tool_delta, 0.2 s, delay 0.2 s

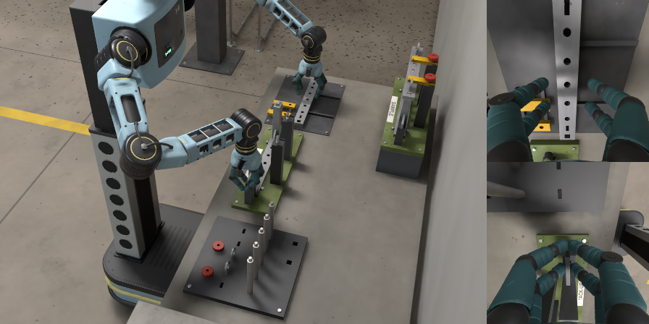R 12 1206 1211, 2 100 -1, -95 2 30, 0, tips 19 -6 130, 19 7 130, -19 9 131, -19 -9 131. L 242 1268 1756, 0 100 0, 95 0 -32, 50, tips 18 33 131, 19 -33 131, -19 -33 131, -19 33 131. Base. Camera 1319, 0 68 73, 100 0 0

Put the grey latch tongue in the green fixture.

R492501500500500500500t500502499i500497498m500494498r500506498 L500500500500500500501t500500500i500500500m500499500r500501500 B500500500
